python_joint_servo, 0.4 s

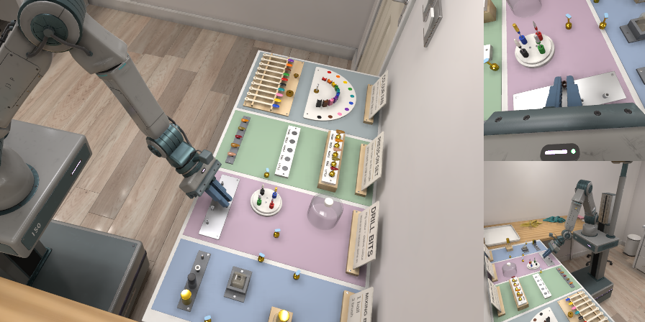R joints -30 37 -9 124 -132 30 -16, 603 122 31, 73 -16 -67, -21 -98 1, 8. Torso joints 484. Base. Camera 720 -396 877, -10 61 -79, 97 23 6
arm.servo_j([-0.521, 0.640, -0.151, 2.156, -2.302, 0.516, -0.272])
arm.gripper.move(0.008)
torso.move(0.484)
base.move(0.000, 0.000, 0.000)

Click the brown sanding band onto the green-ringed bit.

arm.servo_j([-0.608, 0.552, -0.262, 2.122, -2.148, 0.398, -0.438])
arm.gripper.move(0.000)
torso.move(0.483)
